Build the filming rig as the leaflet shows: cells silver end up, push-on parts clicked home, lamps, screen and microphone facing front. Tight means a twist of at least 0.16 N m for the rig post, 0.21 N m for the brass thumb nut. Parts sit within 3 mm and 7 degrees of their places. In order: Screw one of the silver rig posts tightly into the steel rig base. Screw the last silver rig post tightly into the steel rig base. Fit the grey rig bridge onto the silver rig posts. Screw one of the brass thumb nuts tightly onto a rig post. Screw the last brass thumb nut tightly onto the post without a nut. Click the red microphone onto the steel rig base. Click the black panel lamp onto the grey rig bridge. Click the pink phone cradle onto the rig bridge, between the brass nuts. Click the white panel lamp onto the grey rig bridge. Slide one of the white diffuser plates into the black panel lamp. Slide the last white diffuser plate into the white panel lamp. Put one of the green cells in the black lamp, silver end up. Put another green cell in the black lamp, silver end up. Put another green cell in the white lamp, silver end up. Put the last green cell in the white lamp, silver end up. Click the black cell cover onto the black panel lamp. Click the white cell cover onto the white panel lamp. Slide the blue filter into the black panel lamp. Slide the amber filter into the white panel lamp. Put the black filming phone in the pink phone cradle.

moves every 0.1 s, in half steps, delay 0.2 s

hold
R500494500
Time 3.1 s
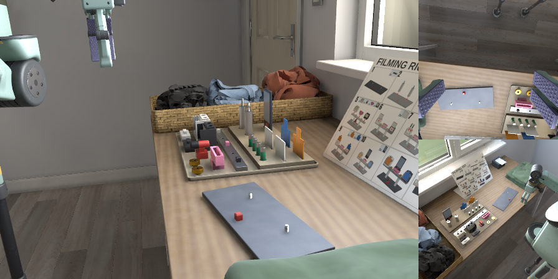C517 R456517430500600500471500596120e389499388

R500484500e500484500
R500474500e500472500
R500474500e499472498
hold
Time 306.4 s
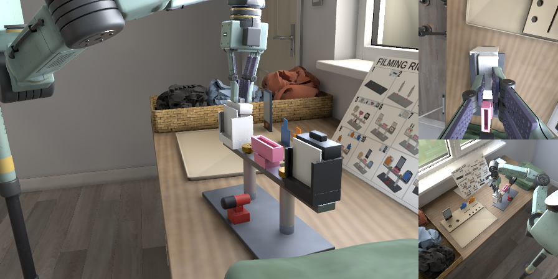C517 R519539456492600495593509535011e457496399

R498504497505500494500
R499504498503500498500
R500504500
hold
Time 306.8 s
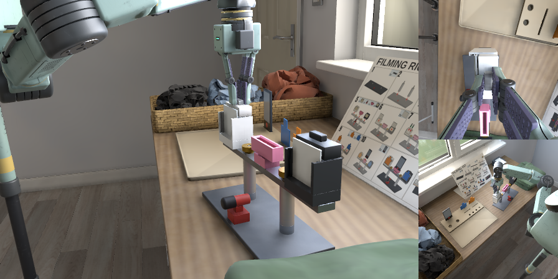C517 R518540456500600501594500535011e453498395

hold
R500510500
R501518502500500500500
R501524502
R501528502
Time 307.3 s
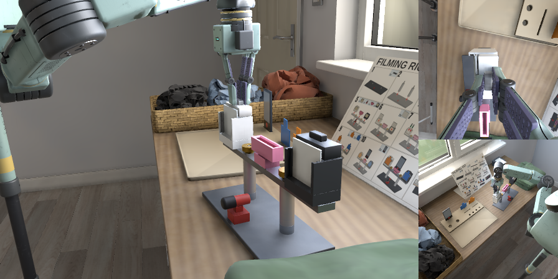C517 R518540456500600501594499535011e453498395

R500528500
R500526500
R500512500
R500500500
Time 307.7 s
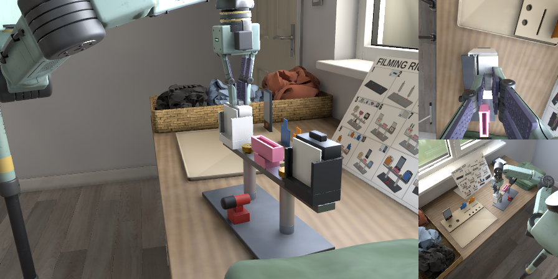C517 R518540456501600501594499535011e453498395

R500496500
hold
hold
R500500500500500500500
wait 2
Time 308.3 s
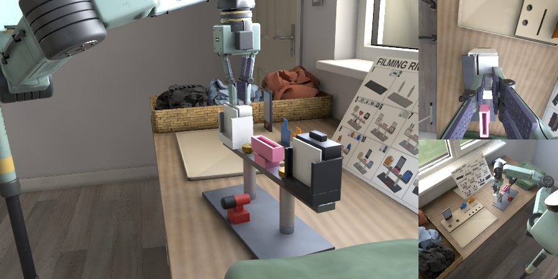C517 R518540456500600501594499535011e453498395

hold
R500500500500500500510
R500500500500500500507
hold
hold
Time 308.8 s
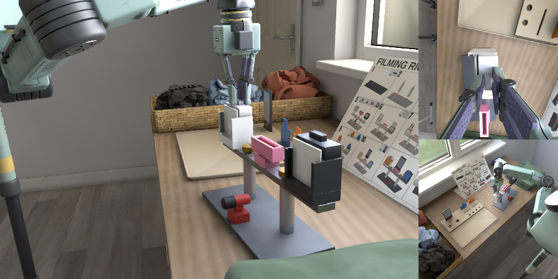C517 R518540456500600501594499535018e453498395

R500490500
R501468502
R508454516
R527460547499504503500
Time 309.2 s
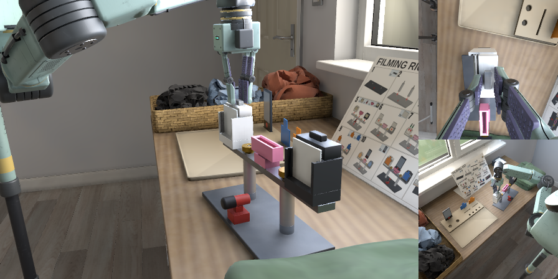C517 R518535456500600501594499535018e453496395

R543480577498506501500
R552508595500508500500
R556530600499508498500
R556544597499508498500
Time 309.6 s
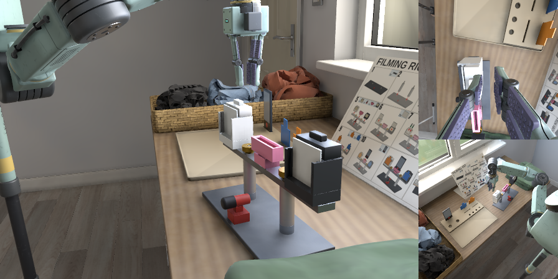C517 R526532471499600501595500531018e465492408

R556552600501508497500
R557556602502508499500
R560556602501508497500
R558556599501508497500
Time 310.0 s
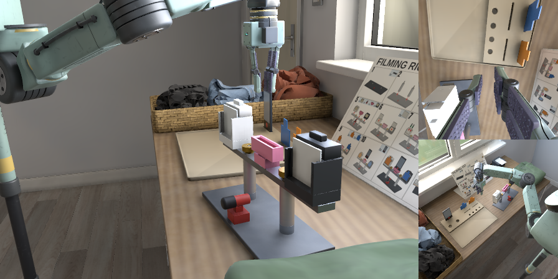C517 R538542492499600501597501526018e478496426

R555556598501508497500
R555564598499508498500
R549564586501508497500
R537562562501506497500
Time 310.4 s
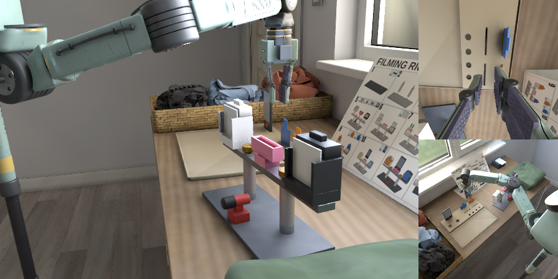C517 R550554513499600500598501520018e487503450

R521546534
R509524513
hold
hold
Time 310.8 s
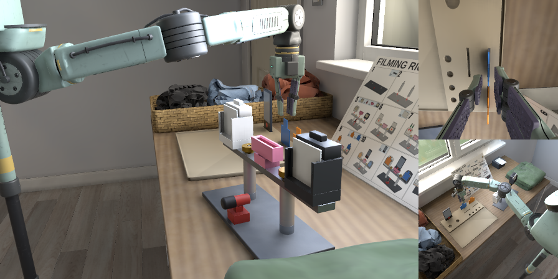C517 R555564522499600500598501517018e490509461

hold
R500514500500502500497
R498528501
R497536499
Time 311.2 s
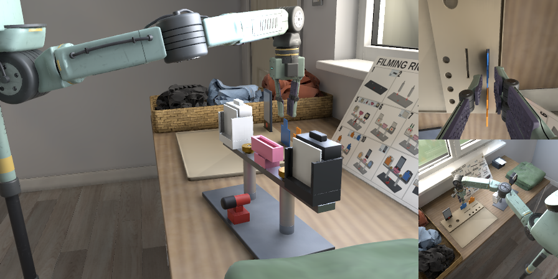C517 R555566522500600500599500517016e490509460

R499530498
R500518500
hold
hold
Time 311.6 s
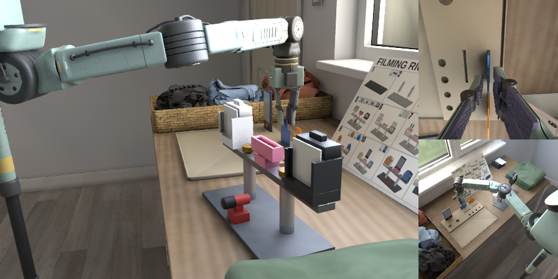C517 R555571522500600500599500516015e490512459

R500500500
R500500500502500499485
hold
hold
hold
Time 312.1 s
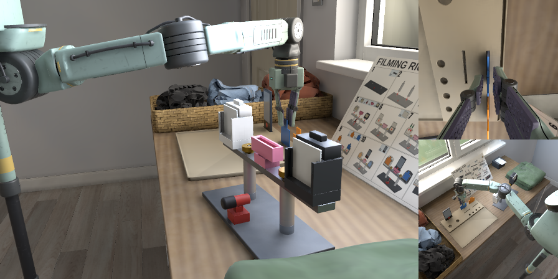C517 R555571522500600501599500517009e490512459

hold
hold
hold
hold
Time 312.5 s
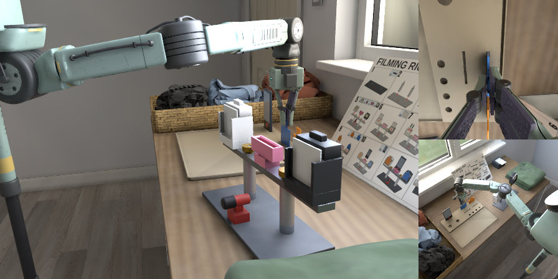C517 R555571522500600501599500516002e490512459

hold
hold
R500490500
R500480500
R500468500
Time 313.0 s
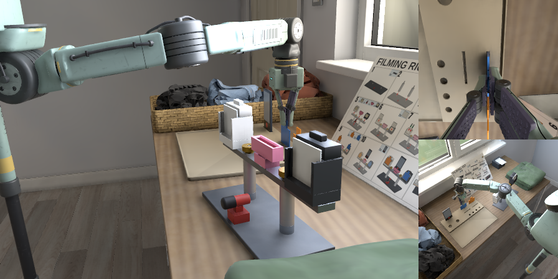C517 R555570522500600501599500516002e490512459

R499456496
R498430482497498499500
R495406467
R492396452498498501500
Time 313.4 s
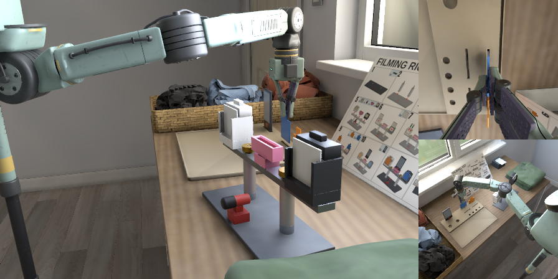C517 R555560521501600500599499517002e489507459

R491408441498498501500
R489432420498496501500
R485452396497496499500
R483464383496496501500
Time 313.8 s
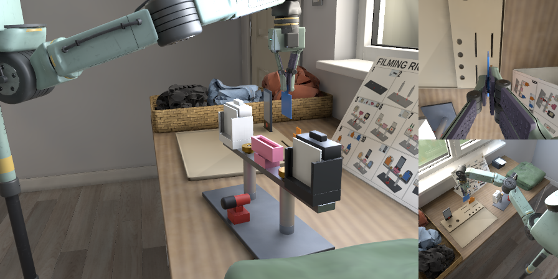C517 R553540505501600499598499520002e486497450

R483470383497496502500
R483470379497496502500
R482470377496494501500
R483470379
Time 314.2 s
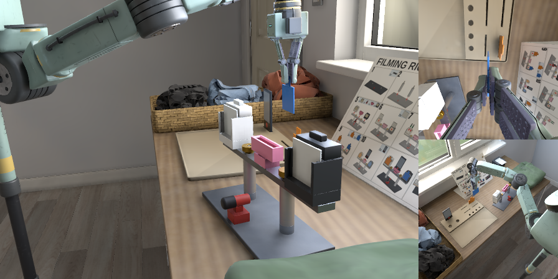C517 R549534483501600497598499522002e479492431

R484470380497496499500
R483470379496494501500
R482470381496494501500
R484470380496496501500
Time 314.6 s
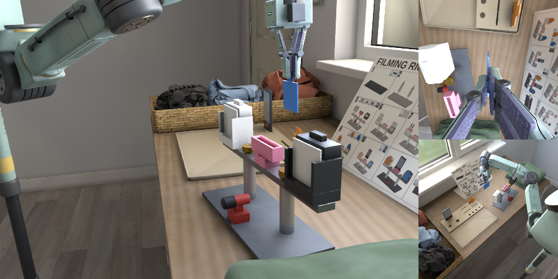C517 R545526453502600494596499527002e469489415

R484470380497496499500
R483468379497496499500
R482470381496496501500
R483470379496496501500
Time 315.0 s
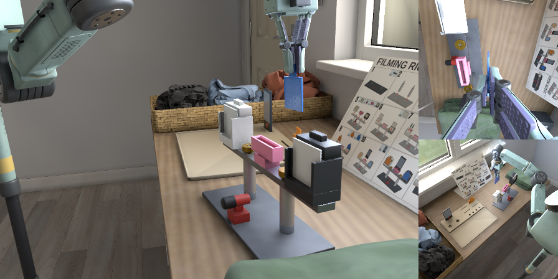C517 R542520431503600493596499529002e459487405

R484472380497494499500
R483478376496494498500
R483492383494496499500
R487516402494496499500
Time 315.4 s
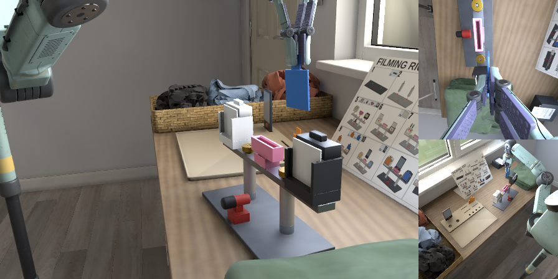C517 R538514401504599491594499533002e452486400

R491538426
R495554460
R499554488
R500536500
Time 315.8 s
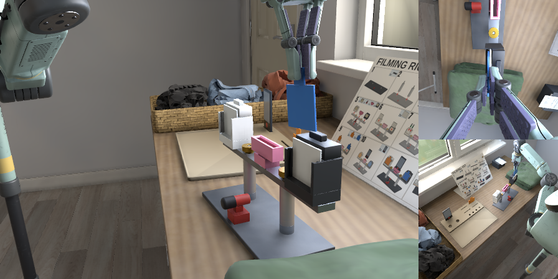C517 R536523388504599489594500535002e448490394

hold
hold
hold
R500502500
R499504498502498499500
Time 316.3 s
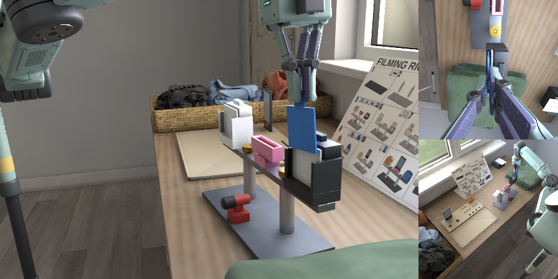C517 R536526388504599489594500535002e447492393

R499504498
R500504500
R501506502
R500506500
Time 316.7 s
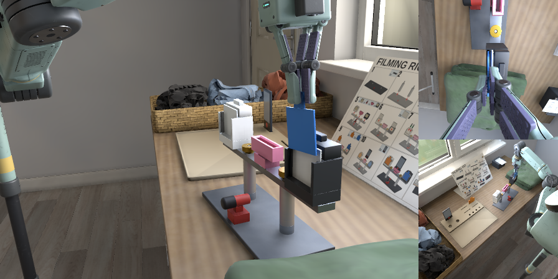C517 R536527388505599490593499536002e446492392

R498504501
R498504501
R499504503501500502500
hold
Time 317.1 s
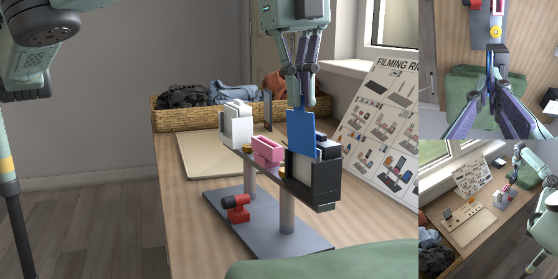C517 R536528388505599489593499536002e446493392

R502504499504500502500
R502504496509500503500
R503506493512500504500
R503506493512500504500
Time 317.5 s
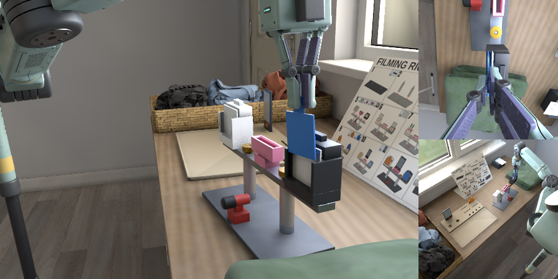C517 R536528387503600493594499535002e447494392

R503506493511500505500
R502508496508500504500
R501510497
R501512497503500501500
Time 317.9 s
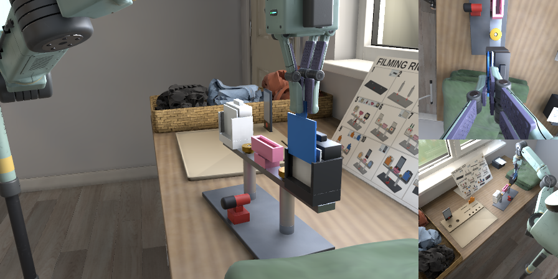C517 R537530386500600500594500535002e450495394

R502512499
R500510500
R500510500
R500510500
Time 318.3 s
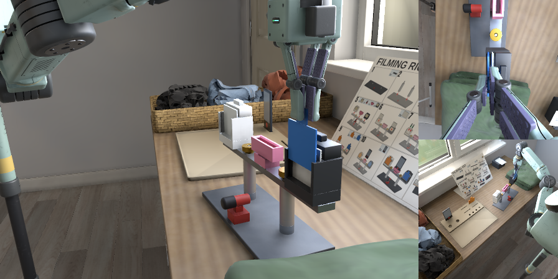C517 R537532386500600501594499535002e450497393

R500510500
R500510500
R500510500
R500512500
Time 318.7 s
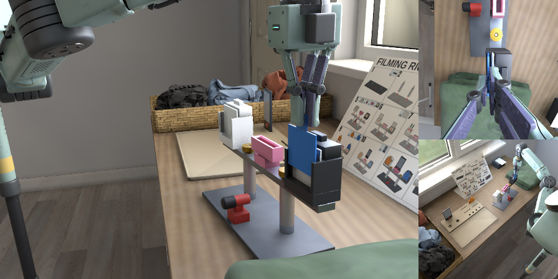C517 R537534386500600501594499535002e450498392

R500512500
R500510500
R500508500
R500510500
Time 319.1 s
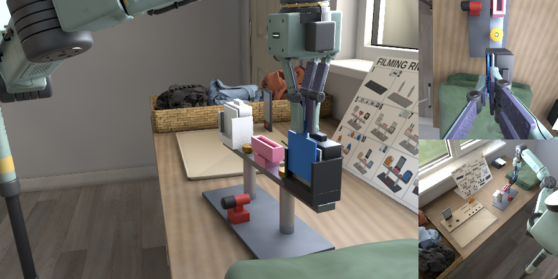C517 R537537386500600501594499535002e450499392

R500510500
R500510500
R500510500
R500508500
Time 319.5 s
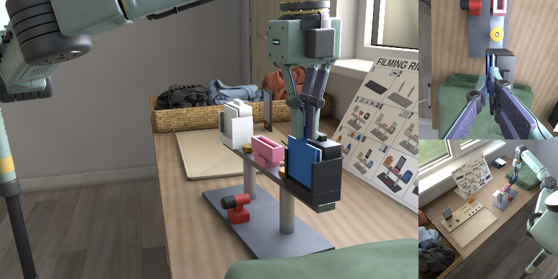C517 R537539386500600501594499535002e449500391

hold
hold
R500502500500500500510
hold
hold
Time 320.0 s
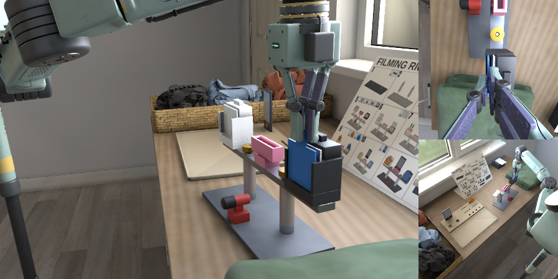C517 R537539386500600501594499535002e449500391

hold
R500492500
R500470500
R503450508
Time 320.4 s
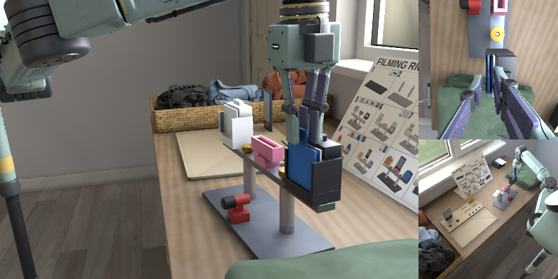C517 R537540385500600501594499535016e449500391

R506446530
R511460558500502500500
R517486590500504500500
R522508611500506500500
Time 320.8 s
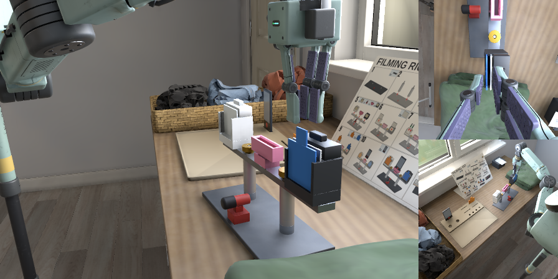C517 R538530390501600501594499535016e451495394

R525526618500506500500
R525534618501506502500
R524536617501506502500
R523538620500506500500
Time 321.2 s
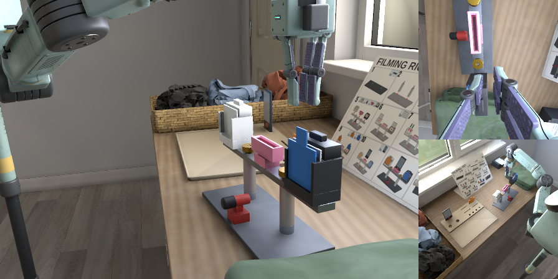C517 R543534416500600501595499531016e457496399

R524536617500506500500
R524536617500506500500
R524536617502506499500
R524536617502504499500
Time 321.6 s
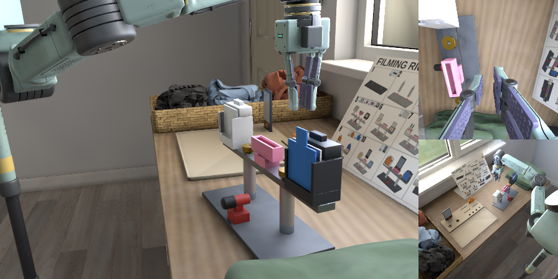C517 R548540439500600500596500527016e467499407

R524536617500504500500
R524536617500506500500
R523538620502506499500
R524538614501506497500
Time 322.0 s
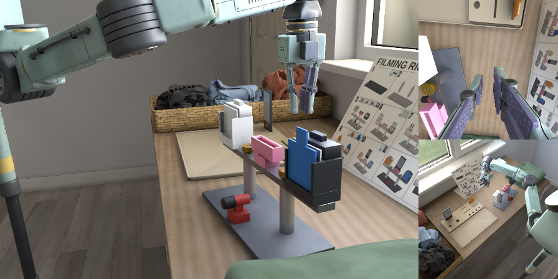C517 R553549464499600500597501523016e477502421

R523540612499506498500
R521544602500504500500
R516548576502504499500
R509542545
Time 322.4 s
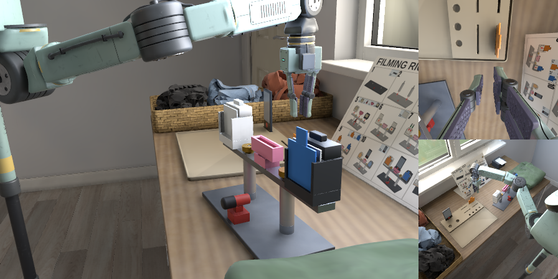C517 R558557489499600499598501519016e486507439

R504524517
hold
hold
R500512500
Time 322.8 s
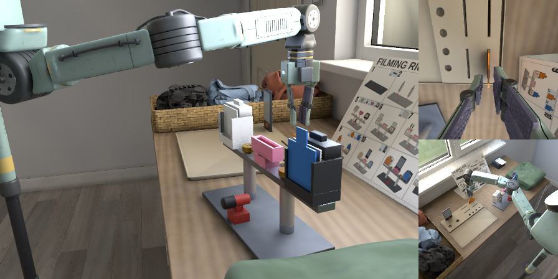C517 R559564498500600500599500517016e487510443

R500528500
R500534500
R500528500
R499516498
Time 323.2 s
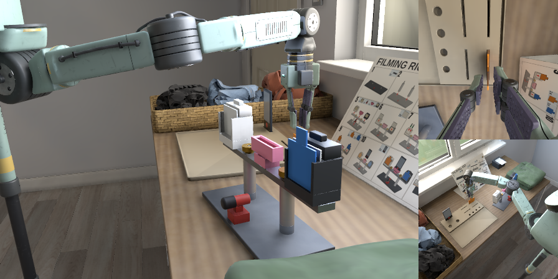C517 R559569498500600500598500517016e488512442

hold
hold
hold
R500500500500502500484
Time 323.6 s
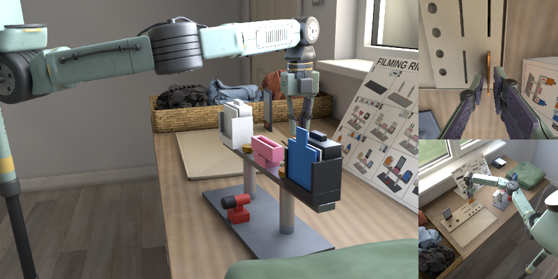C517 R559571498500600500599500517016e488513442

hold
R500500500500500500500
hold
hold
hold
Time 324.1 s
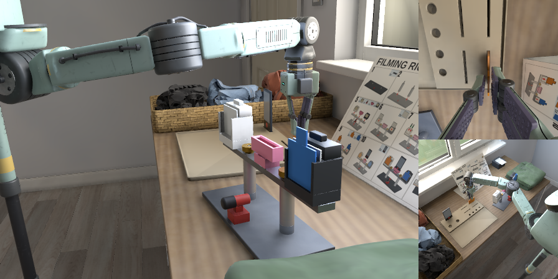C517 R559571498500600500599500517003e488513442

hold
hold
hold
hold
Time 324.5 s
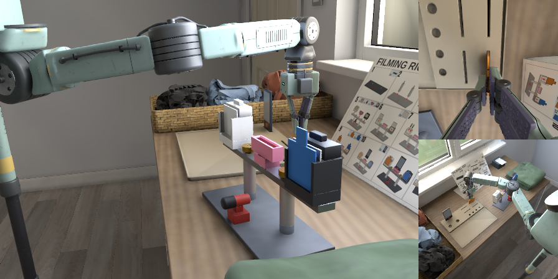C517 R559571498500600500599500517002e488513442

R500490500
R500480500
R500466500
R495454496
R478434481497498499500
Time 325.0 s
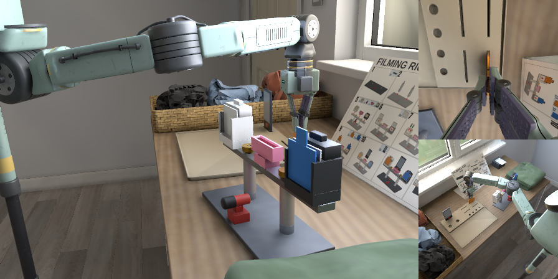C517 R559568498500600500599500517002e487511442

R459416465497494499500
R446408452497494499500
R436406445496494501500
R432410442494492502500
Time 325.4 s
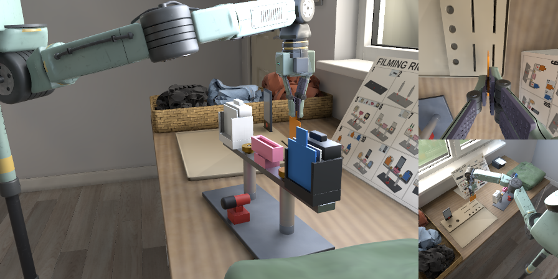C517 R553553492502600499598499519002e483501433

R431410441494492502500
R430410439495492503500
R430412439497492502500
R431414441496492501500
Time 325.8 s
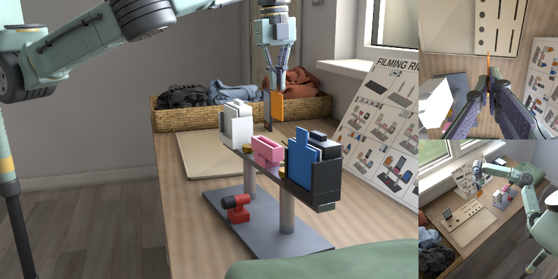C517 R537531478503600495597499525002e472490420

R431418441493492500500
R427442439494492502500
R426476437496492501500
R435512440496492501500
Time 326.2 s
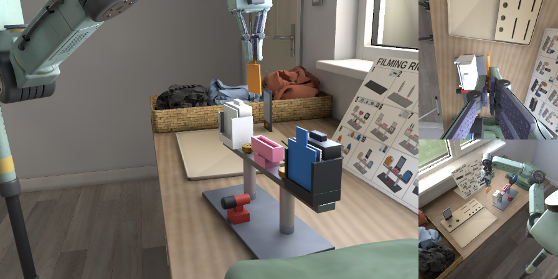C517 R524515467504600492595498530002e459482409

R450538454497494502500
R471556476
R490558492
R500538500
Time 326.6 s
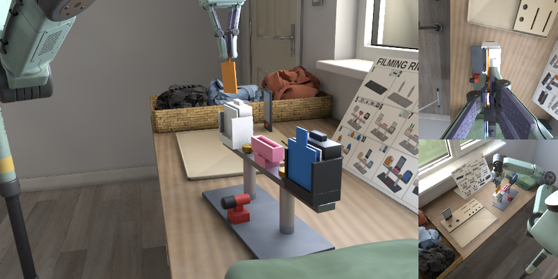C517 R511521456505599489594499535002e450486398

hold
R500500500
hold
hold
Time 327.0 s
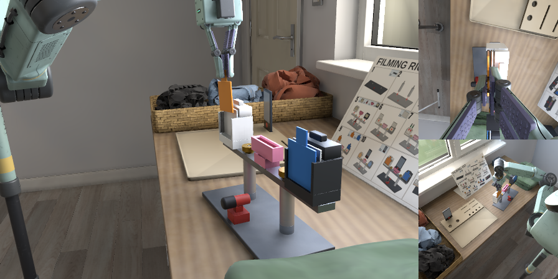C517 R511525456504599489594500535002e450488397

R500502500499500498500
R500504500
R500506500
R500506500
R500506500
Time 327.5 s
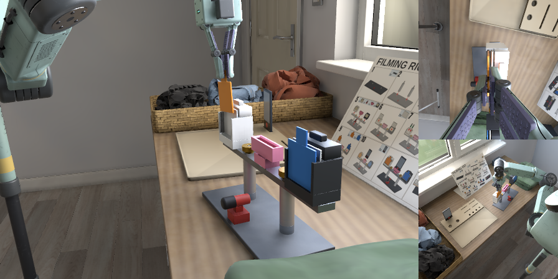C517 R511526456505599489594499535002e450488397

R500504500
R500504500
R498504501
R498504501503500501500
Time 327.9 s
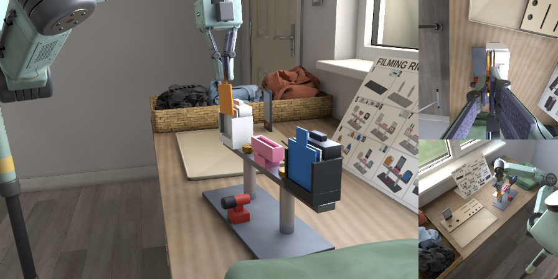C517 R511527456505599489594499535002e450488397

R500504500
R502504496507500503500
R503504493511500505500
R503504493512500504500
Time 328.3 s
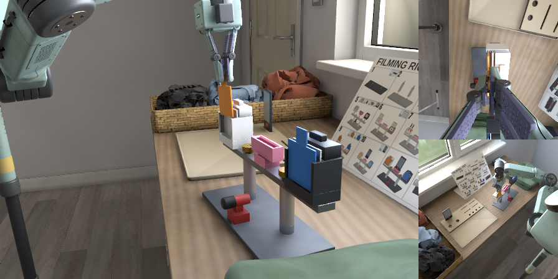C517 R511528456505599490594499535002e450490396

R503506493512500504500
R503508493509500503500
R502510496507500503500
R501510497
